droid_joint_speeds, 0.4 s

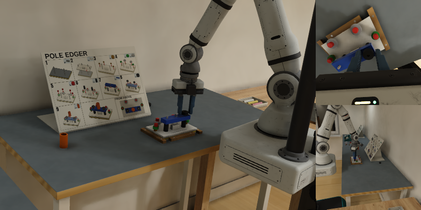R joints -18 18 137 0 25 -133, 391 111 87, 0 0 -100, -48 -88 0, 33. Torso joints 510. Base. Camera -563 1262 614, 65 -68 -33, -70 -71 8

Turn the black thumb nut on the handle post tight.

[0.00, 0.00, 0.00, -0.01, 0.00, -0.77, 0.70, 0.000, 0.000, 0.000, 0.000]
